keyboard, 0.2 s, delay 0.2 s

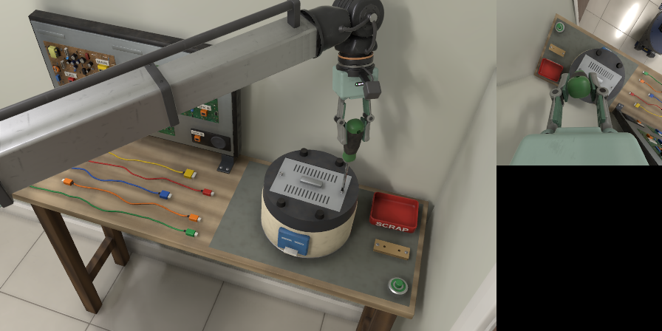R 204 670 702, 7 94 -34, -98 1 -18, 32. Base. Camera 986, 0 73 68, 100 0 0

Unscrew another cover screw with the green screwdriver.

> a1 q24 x32
